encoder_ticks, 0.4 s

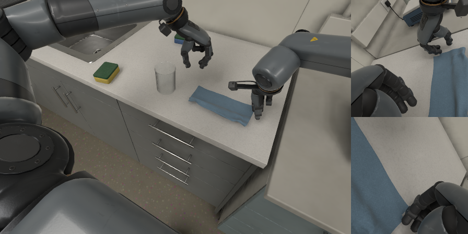R joints 101 36 -102 80 -100 63 -128, 586 -3 26, -13 -29 -95, 96 21 -20, 23, tips 17 27 124, 25 66 125, 6 66 125, -13 40 67. L joints 61 83 -54 109 104 -56 -16, 589 237 126, 0 2 -100, -60 80 1, 28, tips 17 -24 123, 26 -69 125, 6 -69 124, -13 -40 66. Torso joints 651. Camera 115 38 489, 53 31 -79, 50 -87 0
3200,2452,893,2956,912,2761,590,23,17,27,124,25,66,125,6,66,125,-13,40,67,2746,2990,1433,3284,3233,1407,1864,28,17,-24,123,26,-69,125,6,-69,124,-13,-40,66,651

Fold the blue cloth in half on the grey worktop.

3197,2449,892,2953,909,2759,592,22,17,27,124,25,66,125,6,66,125,-13,40,67,2746,2991,1433,3284,3233,1408,1864,28,17,-24,123,25,-69,125,6,-69,124,-13,-41,67,651
